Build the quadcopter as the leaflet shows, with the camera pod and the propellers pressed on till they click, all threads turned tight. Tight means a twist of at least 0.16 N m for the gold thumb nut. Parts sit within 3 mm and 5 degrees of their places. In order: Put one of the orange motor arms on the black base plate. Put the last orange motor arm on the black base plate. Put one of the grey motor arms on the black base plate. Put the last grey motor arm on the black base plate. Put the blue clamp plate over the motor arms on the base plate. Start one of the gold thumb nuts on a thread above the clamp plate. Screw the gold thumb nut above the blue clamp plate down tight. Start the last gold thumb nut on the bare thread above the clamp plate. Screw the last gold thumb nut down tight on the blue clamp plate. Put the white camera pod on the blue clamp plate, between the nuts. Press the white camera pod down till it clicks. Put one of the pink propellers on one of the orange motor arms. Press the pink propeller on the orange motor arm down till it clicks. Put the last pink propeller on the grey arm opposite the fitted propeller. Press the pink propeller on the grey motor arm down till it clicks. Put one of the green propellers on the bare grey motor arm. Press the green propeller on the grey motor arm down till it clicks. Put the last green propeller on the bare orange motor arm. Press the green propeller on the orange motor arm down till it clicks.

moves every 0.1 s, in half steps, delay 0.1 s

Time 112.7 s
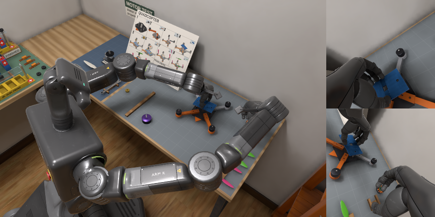C549 R585700403500600500504500600032t515523624i524570625m507570625r490540566l479539560e529665330 L549715443503600500443502418041t515482624i521427626m504424626r488430621l472428609e458670453

hold
L496508501
L497518501
L497524503
L497522503
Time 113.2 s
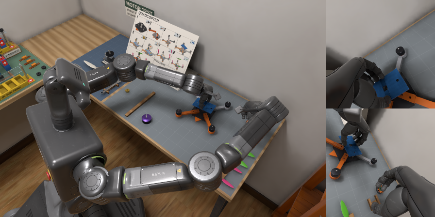C549 R585700403500600500504500600032t515523624i524570625m507570625r490540566l479539560e529665330 L549718444503600500443502418041t515482624i521427626m504424626r488430621l472428609e458672453

L497516501
L497508501
L496502501
L496504501
L496506501
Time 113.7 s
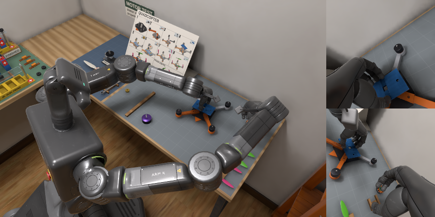C549 R585700403500600500504500600032t515523624i524570625m507570625r490540566l479539560e529665330 L548721444503600500443502418041t515482624i521427626m504424626r488430621l472428609e458674454

L497508501
L498508499
L498508499
L496508499
L496506501
